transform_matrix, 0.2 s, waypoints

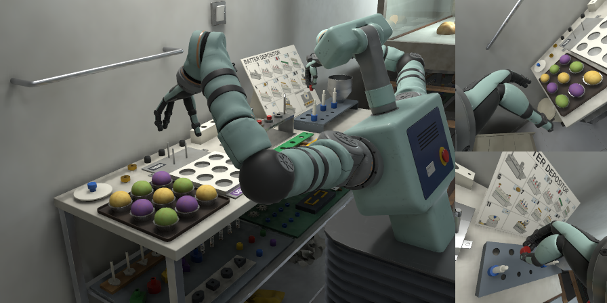R 582 -445 174, 0 0 -100, 84 -54 0, 11, tips 12 26 104, 20 49 106, 6 50 105. L 419 421 273, 0 0 -100, -100 -9 0, 81, tips 13 10 103, 18 -89 104, 3 -90 105. Base. Camera -280 1090 592, 60 -71 -37, -77 -63 -4
right matrix: 0.539 0.842 0.000 0.582 0.842 -0.539 -0.004 -0.445 -0.003 0.002 -1.000 0.174; gripper: 0.011; thumb: 0.012 0.026 0.104; index: 0.020 0.049 0.106; middle: 0.006 0.050 0.105
left matrix: 0.087 -0.996 -0.003 0.419 -0.996 -0.087 0.005 0.421 -0.005 0.003 -1.000 0.273; gripper: 0.081; thumb: 0.013 0.010 0.103; index: 0.018 -0.089 0.104; middle: 0.003 -0.090 0.105
base: 0.000 0.000 0.000

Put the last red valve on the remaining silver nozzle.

right matrix: 0.402 0.916 0.002 0.594 0.916 -0.402 0.004 -0.401 0.004 0.000 -1.000 0.185; gripper: 0.000; thumb: 0.014 0.037 0.101; index: 0.020 0.042 0.104; middle: 0.005 0.046 0.103
left matrix: 0.087 -0.996 -0.003 0.419 -0.996 -0.087 0.004 0.421 -0.004 0.003 -1.000 0.273
